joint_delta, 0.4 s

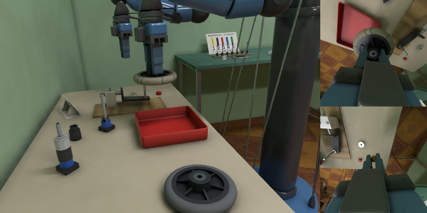R joints 15 9 100 0 -109 -15, 470 -322 163, 0 0 -100, 0 -100 0, 15. L joints -25 17 90 0 -106 25, 491 22 163, 0 0 -100, 0 -100 0, 36. Torso joints 785. Base. Camera 754 642 298, -38 -86 -35, -90 42 -6

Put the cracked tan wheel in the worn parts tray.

R501500499500500499486 L587459507498533413464 B500500500
